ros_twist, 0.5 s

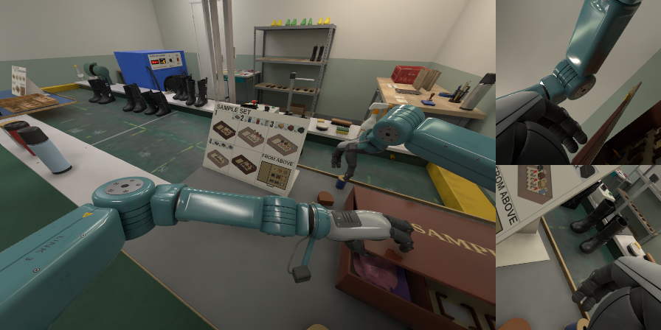R 591 -311 140, -6 -2 -100, 100 2 -6, 57, tips 15 11 124, 21 83 125, 4 83 125. L 320 -268 166, -6 -73 -68, 6 68 -73, 36, tips 15 -21 124, 21 -73 125, 4 -73 125. Base. Head 0 37. Camera 161 0 489, 80 0 -60, 0 -100 0

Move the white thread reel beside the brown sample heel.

right_twist: {linear: {x: -0.012, y: -0.144, z: 0.025}, angular: {x: 0.10, y: 0.01, z: 0.53}}
right_gripper: {position: 0.052}
right_thumb: {thumb_x: 0.000, thumb_y: 0.002, thumb_z: 0.000}
right_index: {index_x: -0.002, index_y: -0.005, index_z: 0.000}
right_middle: {middle_x: 0.000, middle_y: -0.007, middle_z: 0.000}
left_twist: {linear: {x: 0.000, y: 0.000, z: 0.000}, angular: {x: 0.00, y: 0.00, z: 0.00}}
left_gripper: {position: 0.035}
left_thumb: {thumb_x: 0.000, thumb_y: 0.000, thumb_z: 0.000}
left_index: {index_x: 0.000, index_y: 0.000, index_z: 0.000}
left_middle: {middle_x: 0.000, middle_y: 0.000, middle_z: 0.000}
cmd_vel: {linear: {x: 0.000, y: 0.000}, angular: {z: 0.000}}
head: {pan: 0.00, tilt: 0.00}
